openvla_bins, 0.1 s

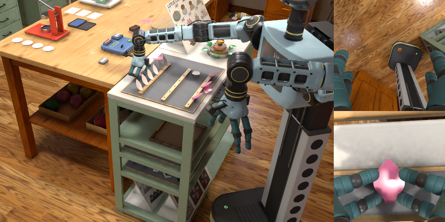R -139 -171 2019, -3 81 59, 47 -51 72, 22, tips 19 -20 109, 19 19 109, -19 18 108, -19 -18 108. L 182 66 1156, -3 81 59, -48 -53 70, 112, tips 19 66 131, 19 -66 131, -19 -66 131, -19 66 131. Base. Camera 1918, 3 -81 -59

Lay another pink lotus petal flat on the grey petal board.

128 125 126 128 128 128 17 128 128 128 128 128 128 128 128 128 128 128 128 128 128 128 128 128 128 255 128 128 128 128 128 128 128 128 128 128 128 128 128 128 128
